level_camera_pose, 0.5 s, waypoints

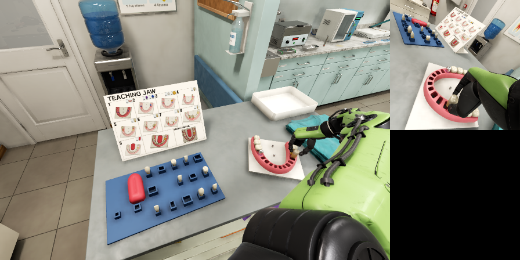R 429 574 503, -3 100 -6, -82 1 57, 11, tips 14 27 124, 15 63 125, 7 44 68, -10 41 60. Base. Head -42 42. Camera 662, 0 67 74, 100 0 0
R607644376497600494418501557011t500500500i500500500m500500500r500500500 B500500500 E500500

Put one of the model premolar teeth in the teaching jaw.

R607648375498600498418499557000t500504499i501496499
